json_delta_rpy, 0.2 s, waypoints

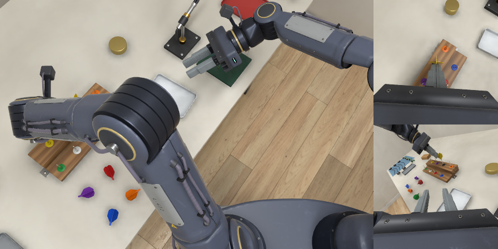R 498 231 169, -33 85 -40, 92 20 -34, 30. L 423 535 111, 49 -8 -87, -17 -99 0, 0. Camera 64 280 929, 35 -4 -94, -3 -100 4

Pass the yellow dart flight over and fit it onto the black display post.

{"right": {"position": {"x": -0.1, "y": 0.0, "z": 0.0}}, "left": {"position": {"x": -0.6, "y": -0.7, "z": -6.1}, "rotation": {"roll": -0.1, "pitch": 0.2, "yaw": -0.1}}}
